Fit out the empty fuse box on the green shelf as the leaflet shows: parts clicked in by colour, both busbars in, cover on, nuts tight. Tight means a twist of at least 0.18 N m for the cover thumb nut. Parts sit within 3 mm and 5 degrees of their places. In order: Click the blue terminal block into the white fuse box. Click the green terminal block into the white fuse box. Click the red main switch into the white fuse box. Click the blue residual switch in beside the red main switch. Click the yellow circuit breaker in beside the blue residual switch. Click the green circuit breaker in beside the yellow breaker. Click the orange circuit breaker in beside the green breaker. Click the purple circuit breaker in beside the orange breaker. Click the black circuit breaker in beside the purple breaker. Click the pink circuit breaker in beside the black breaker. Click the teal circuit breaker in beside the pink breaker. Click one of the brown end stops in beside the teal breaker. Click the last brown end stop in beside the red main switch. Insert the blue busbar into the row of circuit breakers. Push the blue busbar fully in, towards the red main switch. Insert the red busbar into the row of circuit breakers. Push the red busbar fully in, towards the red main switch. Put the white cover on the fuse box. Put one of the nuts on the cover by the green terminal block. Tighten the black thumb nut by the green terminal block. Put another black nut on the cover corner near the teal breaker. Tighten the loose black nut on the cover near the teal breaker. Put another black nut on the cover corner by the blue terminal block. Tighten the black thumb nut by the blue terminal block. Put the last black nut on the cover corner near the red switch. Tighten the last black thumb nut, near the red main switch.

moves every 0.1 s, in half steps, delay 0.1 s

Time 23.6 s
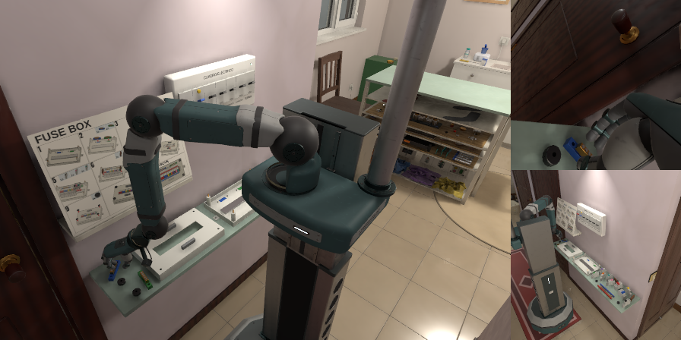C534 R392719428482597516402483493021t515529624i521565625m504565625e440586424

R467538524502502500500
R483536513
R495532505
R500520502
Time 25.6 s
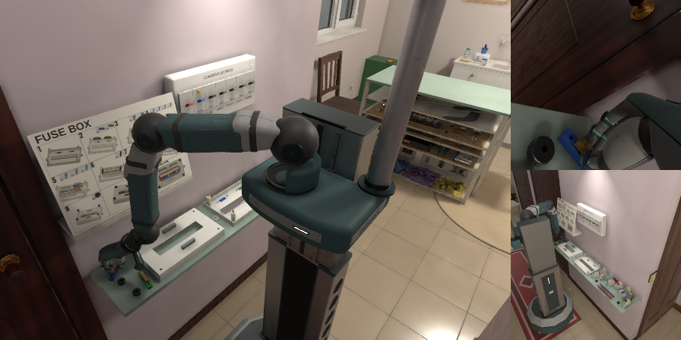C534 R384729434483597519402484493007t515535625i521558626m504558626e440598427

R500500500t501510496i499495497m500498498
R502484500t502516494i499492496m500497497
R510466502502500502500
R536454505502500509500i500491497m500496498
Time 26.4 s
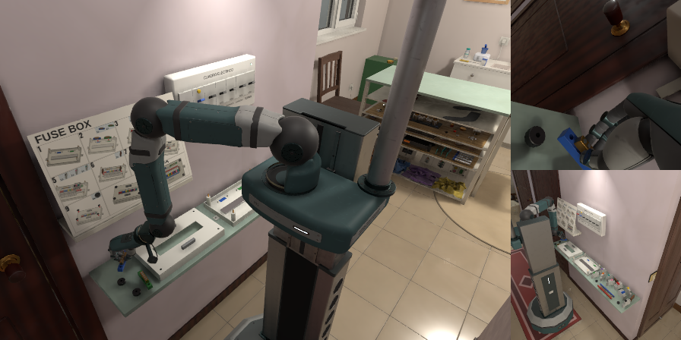C534 R396718436475594522403475494005t515537624i522557625m504557625e440588430

R584488559500518498500
R580496569497522493500
R580500572496524491500
R580504572496526491500
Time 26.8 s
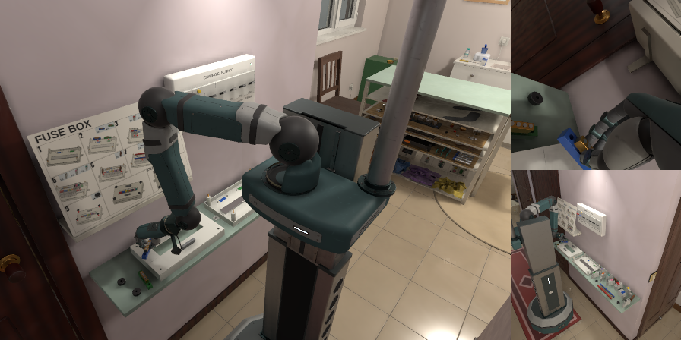C534 R415714447477594525403475505005t515537624i522557625m504557625e443585440

R580508570496526491500
R577510568495526493500
R567510562495524493500
R541506539499516496500
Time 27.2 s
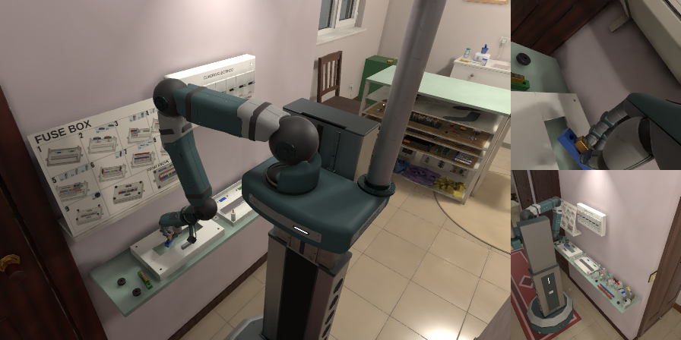C534 R431715461487596525405481525005t515537624i522557625m504557625e448585454

R517504518500506498500
R503502505
hold
hold
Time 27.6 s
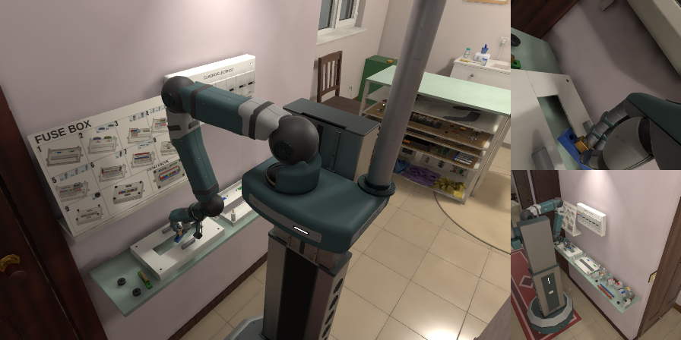C534 R437716466491597524406483531005t515537624i522557625m504557625e451585459

hold
B496500500
B484500500
B468500500
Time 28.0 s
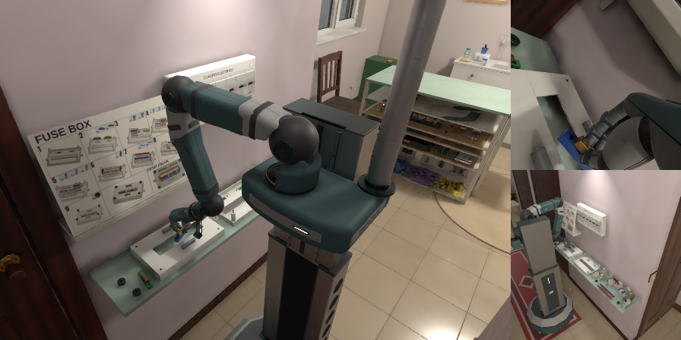C534 R437716466491597524406483531005t515537624i522557625m504557625e452585459

B455500500
B448500500
B450500500
B459500500
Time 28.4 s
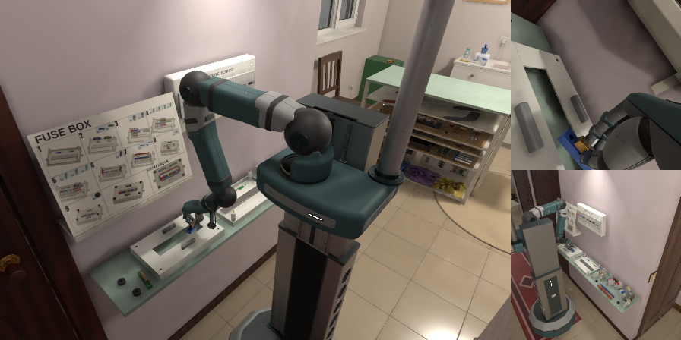C534 R449716479491597524406483531005t515537624i522557625m504557625e463585472

B473500500
hold
hold
hold
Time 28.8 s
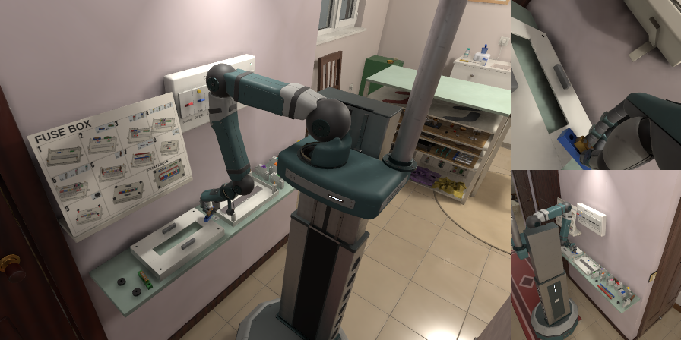C534 R461715494489597522407482531005t515537624i522557625m504557625e471584481

Rt501514496
hold
hold
hold
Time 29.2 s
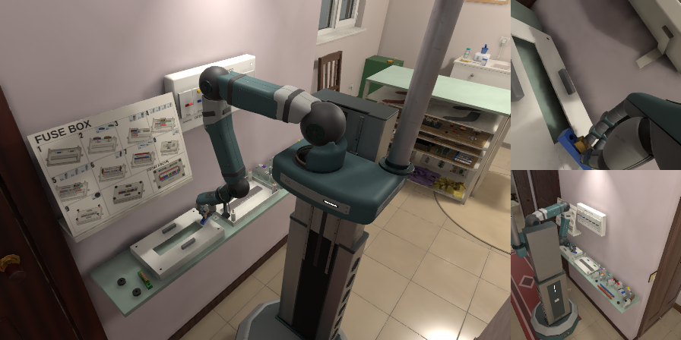C534 R458716491491597524406483530005t515537624i522557625m504557625e471584481

hold
hold
hold
R496500501500508498500
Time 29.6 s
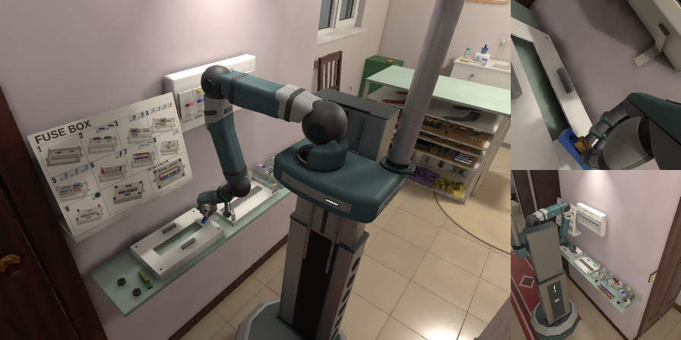C534 R458716491490597524406483530005t515537624i522557625m504558625e471584481

R499500524500518498500
R507502548498524498500
R513504562498526498500
R513508568498526498500
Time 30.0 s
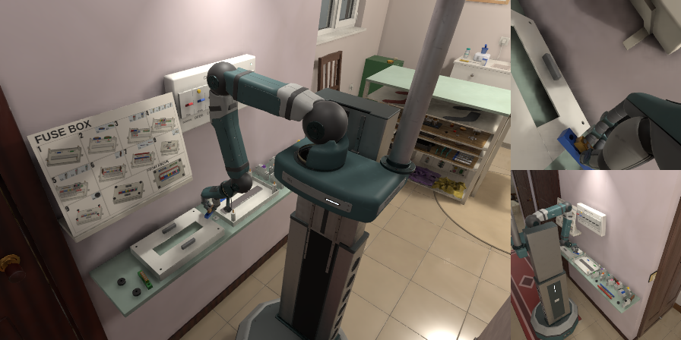C534 R461716500493597523410484540005t515537624i522557625m504558625e475583487

R511512569498526498500
R509518571498524498500
R503524568498522498500
R493524558500518498500
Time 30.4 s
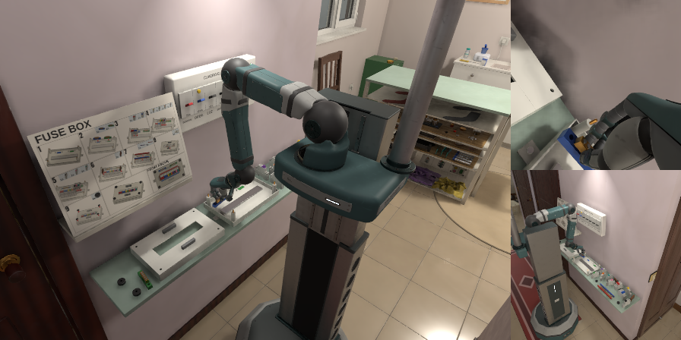C534 R468718519498598522418486556005t515537624i522557625m504558625e485583498

R483524548500514498500
R475520534500510498500
R476516520500508498500
R479508504
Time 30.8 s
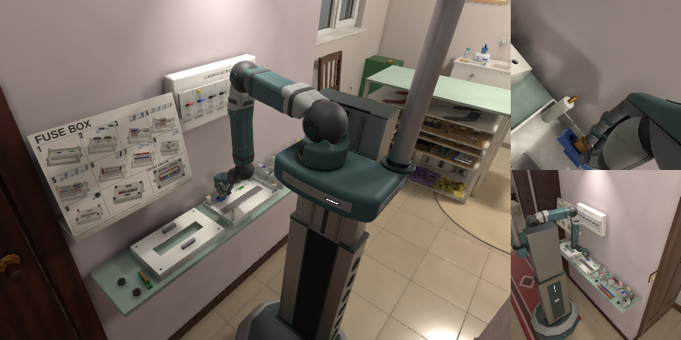C534 R469723532501598520424487564005t515537624i522557625m504558625e490587504

hold
hold
R477502481
hold
hold
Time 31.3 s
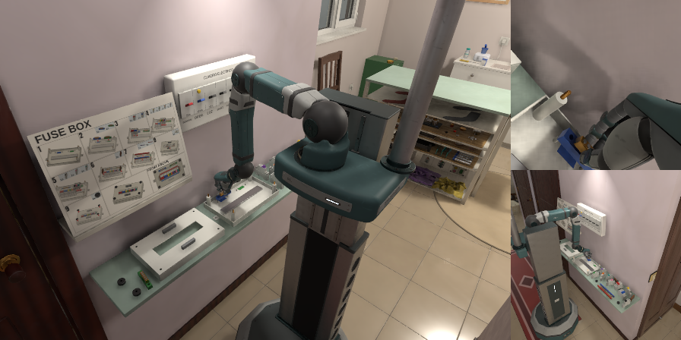C534 R469724535501598520425488565005t515537624i522557625m504558625e491588504

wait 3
R476502479500502500500
R472504476498502500500
R472506478
R475506481t501514495i499490496m501496499
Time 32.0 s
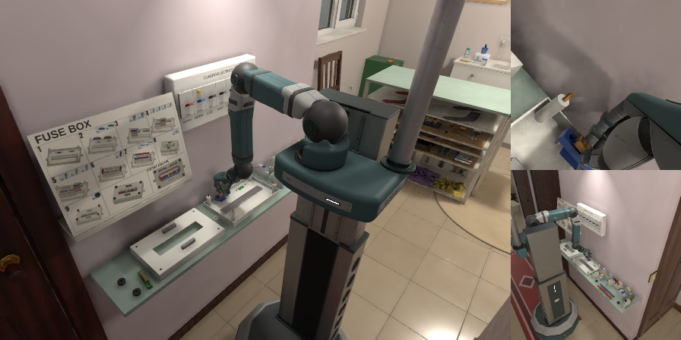C534 R468724534501598519425488565005t515537624i522557625m504558625e491588504

R479508482
R479508482
R479508482
R479510482
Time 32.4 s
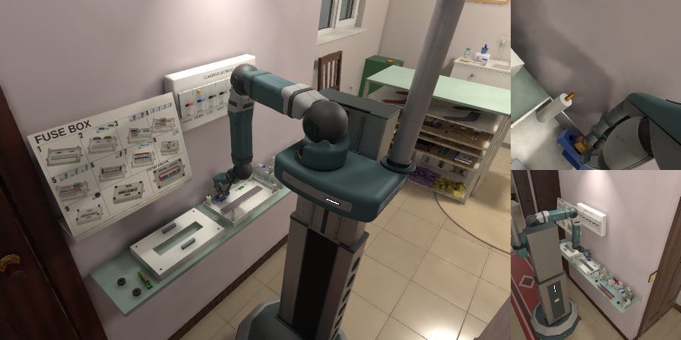C534 R468725535501598519425488565005t514537624i522557625m505558625e490589504

R479510482
R479508482
hold
hold
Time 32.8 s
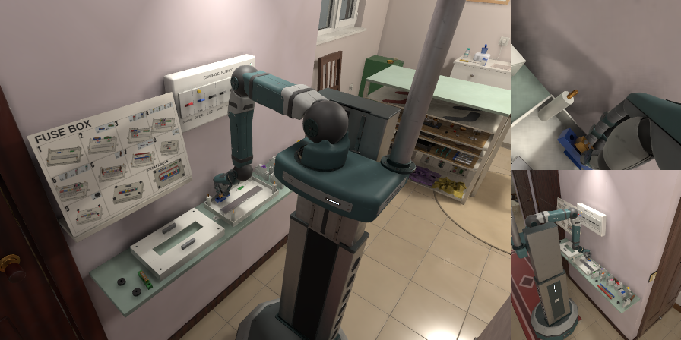C534 R468726535501598519425488565005t514537624i521556625m505558625e490590504

hold
R479504482
R477504483
hold
R475504481
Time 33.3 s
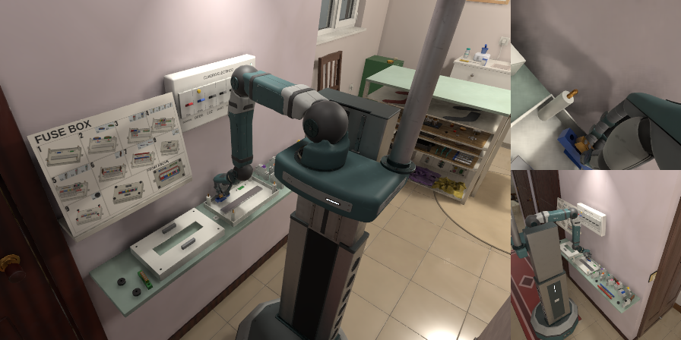C534 R468726535501598519425488565005t514537624i521556625m505558625e490590504

R474504479
Rt503514495i499492497
R478504477
R480504476
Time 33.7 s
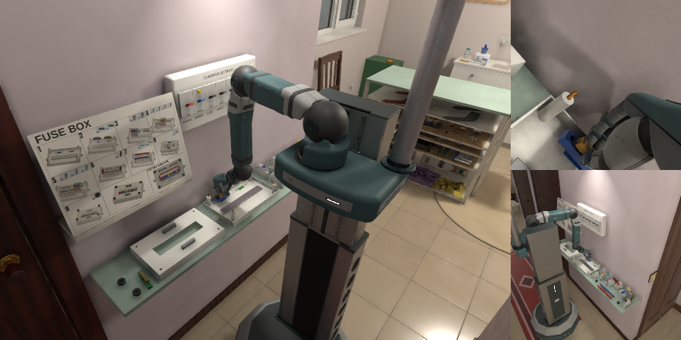C534 R468726535501598519425488565005t513537624i521556625m505558625e490590504

hold
R481504480
hold
R479504484
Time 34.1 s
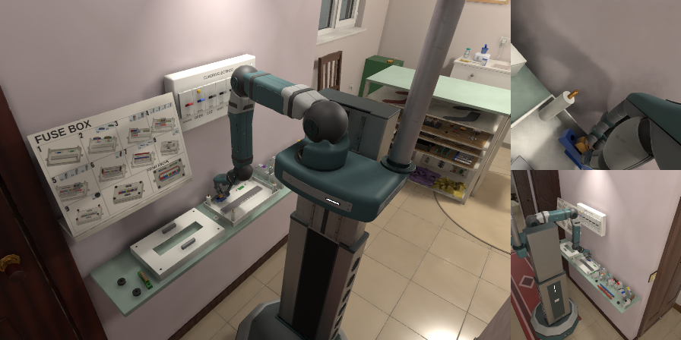C534 R469727534501598519425488565005t514537624i521557625m505558625e490590504

hold
Rt504514495
R475504481
hold
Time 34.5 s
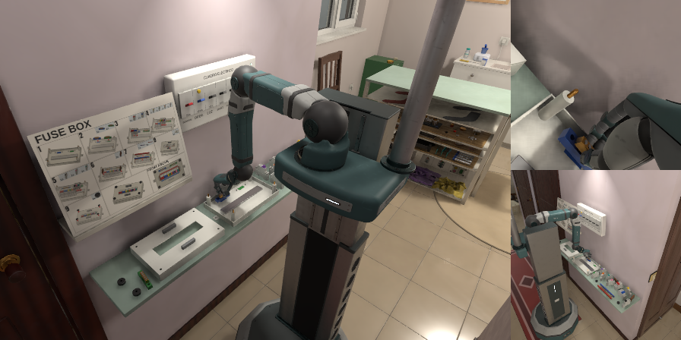C534 R469727535501598519425488565005t514537624i521557625m505558625e490590504

hold
R478504479
hold
hold
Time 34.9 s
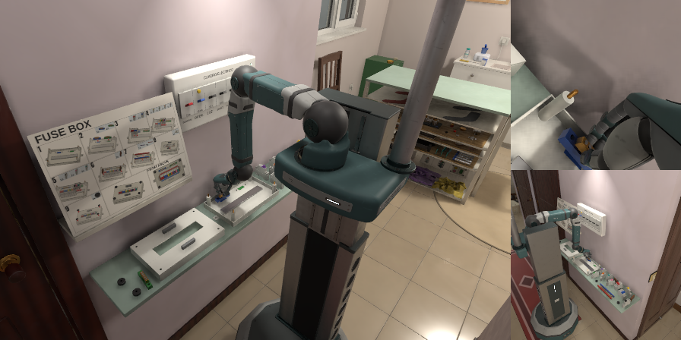C534 R468727535501598519425488565005t514537624i521556625m505558625e490590504

R479504482
R479504484
R476504485
R474504485
R473504483
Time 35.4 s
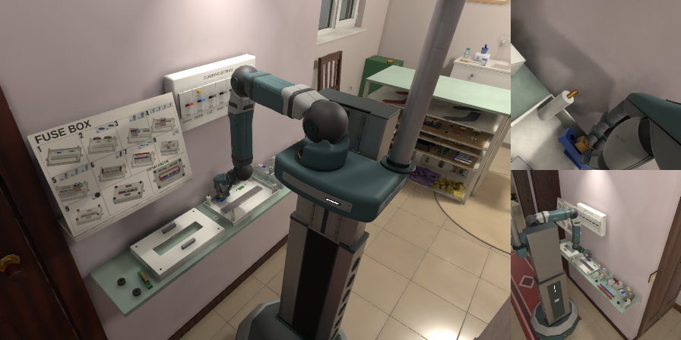C534 R468727535501598519425488565005t515537624i521557625m505558625e490590504

R476502479
R478502475500502500500
R479500473
R482500476
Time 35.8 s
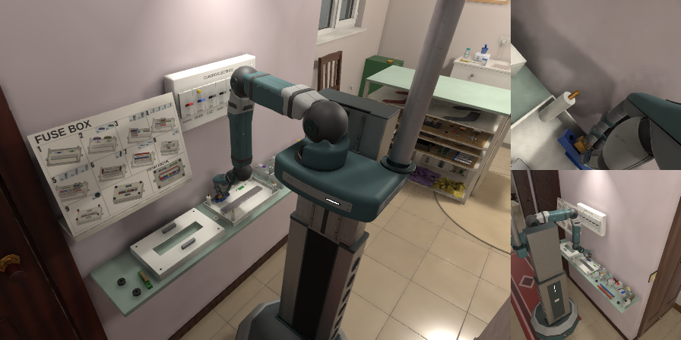C534 R468727535501598519425488565005t515537624i521557625m505558625e490591504

R484502479
R483502480
R483502484503500496500
R482502486
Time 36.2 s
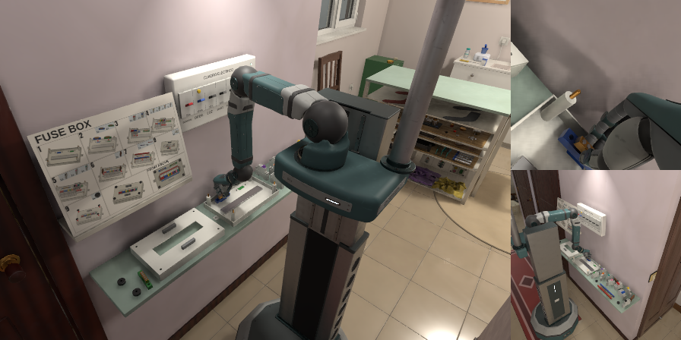C534 R468727534500598519425488565005t515537624i521557625m505557625e490591504

R480502488
R477502483500502500500
R475502481
hold
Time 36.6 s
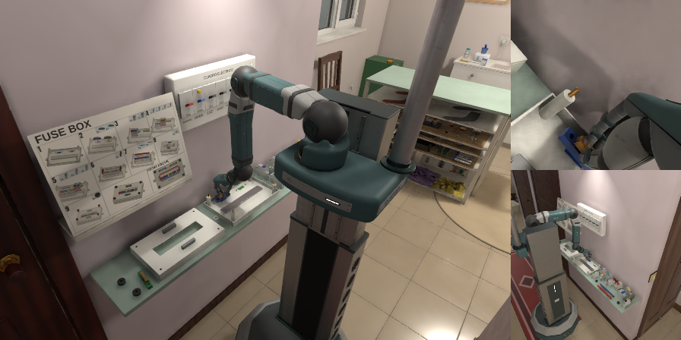C534 R468727535501598519425488565005t515537624i521557625m505557625e490591504

hold
hold
R479504482
R479510482
R479514482
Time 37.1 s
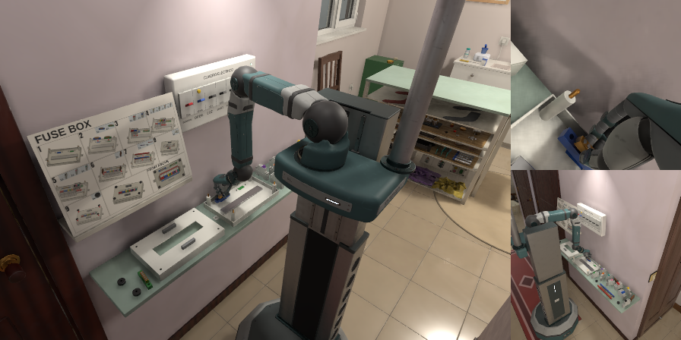C534 R468727534501598519425488565005t515537624i521557625m505557625e490591504

R479518482
R479520480
R479522480m500495498
R479522482
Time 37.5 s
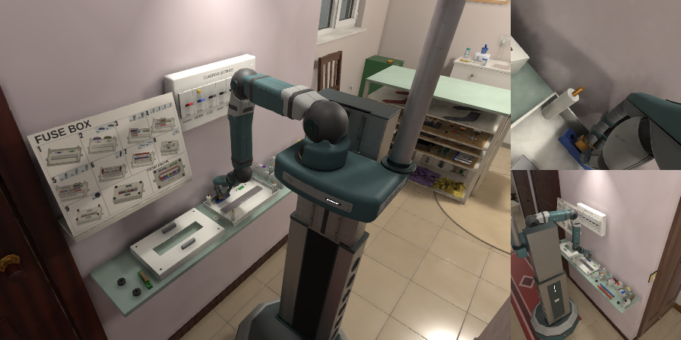C534 R468729535500598519425487565005t515538624i521557625m505558625e490593504

Rt502512496
hold
hold
R481512482
R481506482
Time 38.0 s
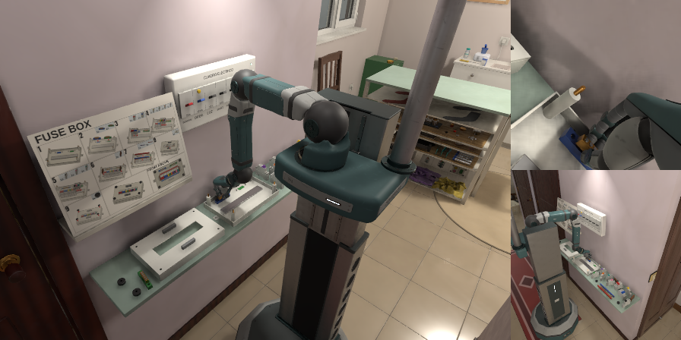C534 R468729535500598519425487565005t515538624i521558625m505558625e490593504

R481502482
R479500482
R479498480
R481496482
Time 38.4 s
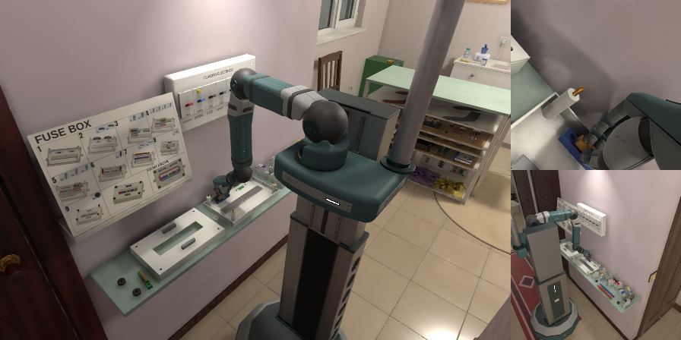C534 R468729535501598519425488565005t515538624i521558625m505558626e490593504

R481496482
R479494482
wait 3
R481498482t500506498i500495499m500497499
R481502482t500501500i500501500m500501500
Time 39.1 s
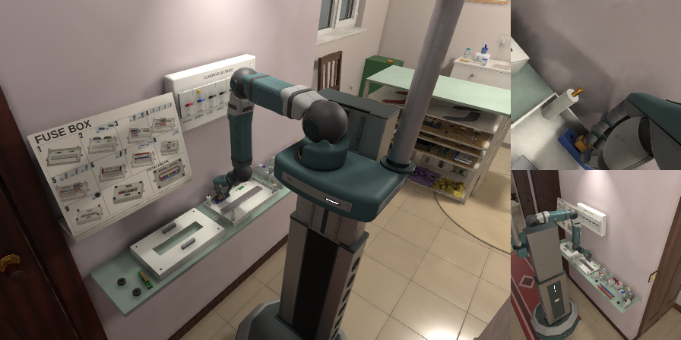C534 R468728535501598519425488565005t515538624i521558625m505558626e490592504

Rt500498500i500502500m500502500
R479496480t500496500i500504500m500504500
R482476478t500493500i500506500m500506500
R487456475t500493500m500505499
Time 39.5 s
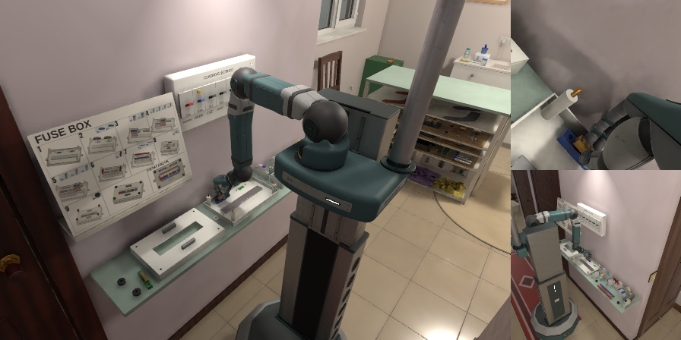C534 R468727534501598519425488565012t515535624i521561626m505562626e490592504

R496444467i500502499m500502499
R506448456500502498500
R501470462
R487492475
